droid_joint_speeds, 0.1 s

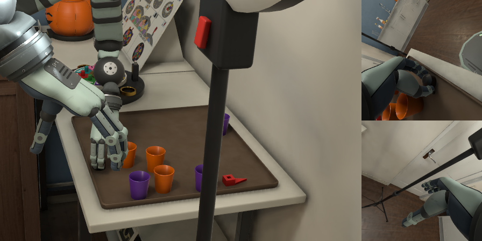R joints 156 -15 -73 107 -73 -24 -2, 425 -367 356, 0 0 -100, 100 0 0, 81, tips 13 -10 103, 18 89 104, 3 90 105, -11 90 102. L joints 126 0 -26 131 -57 -4 -99, 334 167 25, 1 1 -100, -11 99 1, 26, tips 12 -16 105, 20 -55 105, 6 -54 106, -8 -34 56. Torso joints 702. Base. Camera 583 -974 707, -6 90 -44, 99 9 6

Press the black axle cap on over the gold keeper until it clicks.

[0.00, 0.00, 0.00, 0.00, 0.00, 0.00, 0.00, 0.00, 0.000, 0.000, 0.000, 0.000, 0.000, 0.000, 0.000, 0.000, 0.000, 0.000, 0.000, 0.000, 0.00, 0.00, 0.00, 0.00, 0.00, 0.00, 0.00, 0.90, 0.015, -0.103, -0.050, -0.005, 0.049, -0.020, -0.003, 0.046, -0.026, 0.000, 0.000, -0.010, 0.000, 0.000, 0.000, 0.00]
